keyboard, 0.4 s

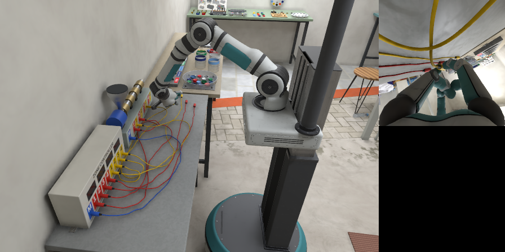R -91 817 1466, 28 70 66, 27 -72 64, 38, tips 0 28 100, 12 -1 145, 15 20 106, -17 21 107, -11 1 145. Base. Camera 872, 0 56 83, 100 0 0

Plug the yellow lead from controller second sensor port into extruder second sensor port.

> a16 r13 s22 q20
